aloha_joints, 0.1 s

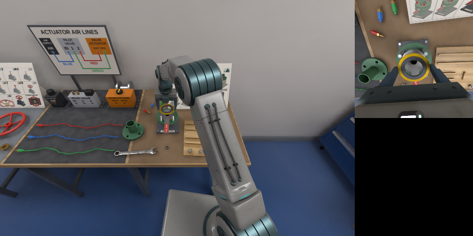R joints -33 44 -5 79 4 58 19, 583 307 152, 0 1 -100, 14 -99 -1, 85. Torso joints 534. Base. Camera 1 162 740, 65 10 -75, 14 -99 0
[-0.579, 0.764, -0.082, 1.371, 0.074, 1.009, 0.335, 0.77, 0.534, 0.000, 0.000, 0.000]

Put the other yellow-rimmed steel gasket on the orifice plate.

[-0.579, 0.768, -0.082, 1.372, 0.074, 1.002, 0.335, 0.68, 0.534, 0.000, 0.000, 0.000]
